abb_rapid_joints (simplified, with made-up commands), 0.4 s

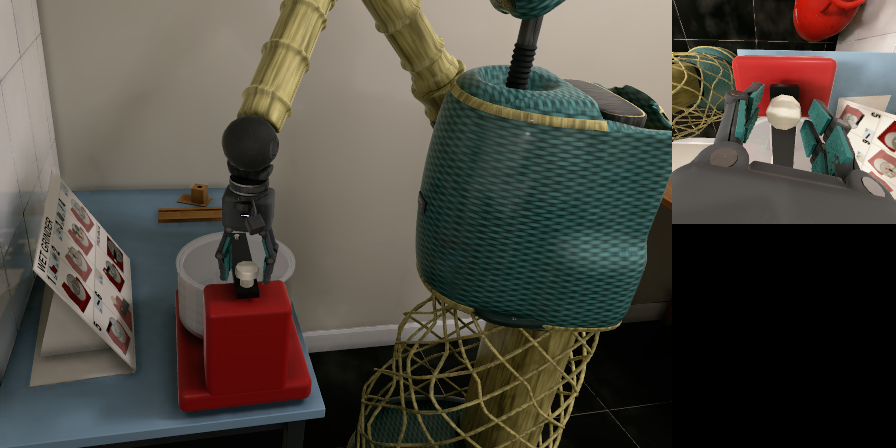R joints 142 -11 50 100 -29 -50 163, 573 255 287, 0 0 -100, 99 -13 0, 60. Torso joints 610. Base. Camera 563 1140 861, -14 -87 -47, -99 10 9
MoveAbsJ [142.1,-11.2,49.5,99.7,-28.6,-50.4,163.4], v10, fine, tool0;
g_MoveTo 60.2;
Set_torso [609.5];
Set_base [0.0,0.0,0.0];

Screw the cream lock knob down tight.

MoveAbsJ [142.7,-10.9,49.8,99.6,-28.1,-51.2,163.2], v30, fine, tool0;
g_MoveTo 72.1;
Set_base [0.1,0.0,0.0];
